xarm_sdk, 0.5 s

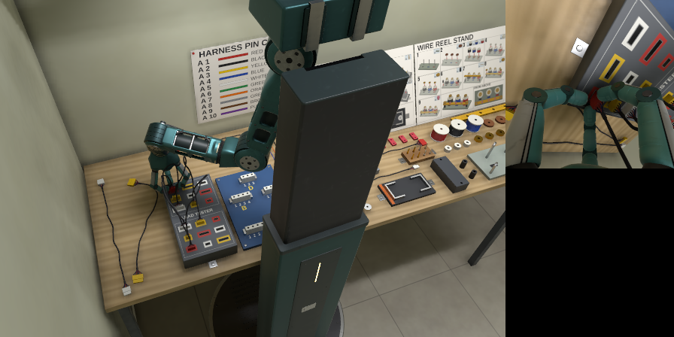R 285 272 834, -22 -4 -97, -97 4 22, 19, tips 0 -12 137, 18 10 140, -17 10 140. Base. Camera -630 386 1924, 61 -26 -75, -38 -93 2
arm.set_servo_cartesian([285.2, 272.5, 833.9, 167.1, -2.9, -92.0])
arm.set_gripper_position(107)
arm.move_thumb(0.0, -12.5, 136.5)
arm.move_index(17.8, 10.3, 140.0)
arm.move_middle(-17.1, 9.9, 139.6)
base.move(0.0, 0.0, 0.0)

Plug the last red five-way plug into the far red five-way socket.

arm.set_servo_cartesian([285.4, 272.3, 822.4, 165.9, -3.0, -92.0])
arm.set_gripper_position(22)
arm.move_thumb(0.0, -11.9, 136.2)
arm.move_index(-11.5, -5.9, 111.4)
arm.move_middle(10.8, -6.0, 111.5)
